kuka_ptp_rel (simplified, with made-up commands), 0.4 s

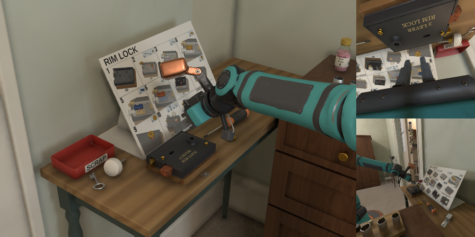R joints 0 -5 112 34 37 -49, 729 78 118, 61 34 -71, -48 88 0, 22. Base. Camera -200 497 725, 79 -35 -50, -40 -92 1

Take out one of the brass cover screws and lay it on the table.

PTP_REL {A1 -2.20, A2 -2.56, A3 8.20, A4 36.73, A5 -8.08, A6 -34.09}
